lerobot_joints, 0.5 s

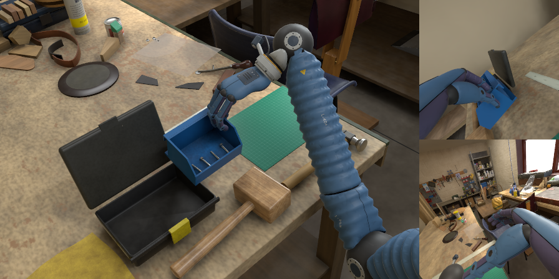R joints 71 26 -39 138 23 -116 121, 614 -51 481, 62 59 -52, 71 -70 3, 116, tips 15 -27 139, 23 111 142, 6 111 142, -11 112 137. L joints 38 -2 -14 105 -59 -115 63, 755 265 156, 23 30 -93, -9 -94 -33, 0, tips 15 -36 144, 20 -51 142, 6 -49 141, -11 -49 136. Torso joints 287. Camera 143 737 799, 61 -42 -67, -64 -76 -9
{"right_j1.pos": 70.5, "right_j2.pos": 25.7, "right_j3.pos": -39.0, "right_j4.pos": 138.2, "right_j5.pos": 22.9, "right_j6.pos": -115.8, "right_j7.pos": 120.8, "right_grip.pos": 100, "right_thumb_x.pos": 15.0, "right_thumb_y.pos": -27.1, "right_thumb_z.pos": 138.7, "right_index_x.pos": 23.0, "right_index_y.pos": 110.8, "right_index_z.pos": 142.2, "right_middle_x.pos": 6.0, "right_middle_y.pos": 111.0, "right_middle_z.pos": 142.1, "right_ring_x.pos": -10.5, "right_ring_y.pos": 111.6, "right_ring_z.pos": 137.4, "left_j1.pos": 37.5, "left_j2.pos": -1.6, "left_j3.pos": -14.1, "left_j4.pos": 104.6, "left_j5.pos": -58.7, "left_j6.pos": -114.5, "left_j7.pos": 62.8, "left_grip.pos": 0, "left_thumb_x.pos": 14.7, "left_thumb_y.pos": -35.8, "left_thumb_z.pos": 144.5, "left_index_x.pos": 20.0, "left_index_y.pos": -51.4, "left_index_z.pos": 141.8, "left_middle_x.pos": 5.6, "left_middle_y.pos": -49.4, "left_middle_z.pos": 141.1, "left_ring_x.pos": -10.7, "left_ring_y.pos": -49.4, "left_ring_z.pos": 136.4, "t1.pos": 287.5}

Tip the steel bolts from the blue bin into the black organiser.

{"right_j1.pos": 70.4, "right_j2.pos": 25.8, "right_j3.pos": -39.0, "right_j4.pos": 138.2, "right_j5.pos": 22.9, "right_j6.pos": -115.8, "right_j7.pos": 120.8, "right_grip.pos": 100, "right_thumb_x.pos": 15.0, "right_thumb_y.pos": -27.0, "right_thumb_z.pos": 138.7, "right_index_x.pos": 23.1, "right_index_y.pos": 110.7, "right_index_z.pos": 142.2, "right_middle_x.pos": 6.1, "right_middle_y.pos": 110.9, "right_middle_z.pos": 142.1, "right_ring_x.pos": -10.6, "right_ring_y.pos": 111.5, "right_ring_z.pos": 137.5, "left_j1.pos": 31.0, "left_j2.pos": 2.0, "left_j3.pos": -6.7, "left_j4.pos": 119.7, "left_j5.pos": -47.6, "left_j6.pos": -102.8, "left_j7.pos": 71.1, "left_grip.pos": 0, "left_thumb_x.pos": 19.5, "left_thumb_y.pos": -72.9, "left_thumb_z.pos": 135.9, "left_index_x.pos": 19.1, "left_index_y.pos": -32.4, "left_index_z.pos": 132.0, "left_middle_x.pos": 5.2, "left_middle_y.pos": -38.2, "left_middle_z.pos": 135.8, "left_ring_x.pos": -9.9, "left_ring_y.pos": -46.6, "left_ring_z.pos": 135.7, "t1.pos": 287.7}
